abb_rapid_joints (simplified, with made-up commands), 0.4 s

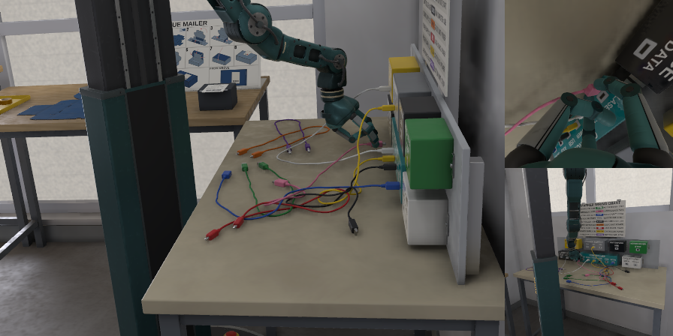R joints -80 26 44 -1 -70 40, 232 470 35, 51 41 -76, 57 50 65, 27, tips 0 30 107, 15 9 151, -15 9 152. Torso joints 834. Base. Camera 1245 -815 554, -72 62 -33, 67 74 -7
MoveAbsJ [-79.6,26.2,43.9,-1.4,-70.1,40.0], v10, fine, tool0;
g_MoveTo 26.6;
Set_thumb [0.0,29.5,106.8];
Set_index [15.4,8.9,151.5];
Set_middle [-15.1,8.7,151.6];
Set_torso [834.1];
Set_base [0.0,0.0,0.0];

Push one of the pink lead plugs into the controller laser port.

MoveAbsJ [-79.5,27.0,42.3,-1.3,-69.2,39.6], v20, fine, tool0;
g_MoveTo 11.6;
Set_thumb [0.0,29.4,106.8];
Set_index [-2.4,-1.4,141.2];
Set_middle [2.9,-1.7,141.4];
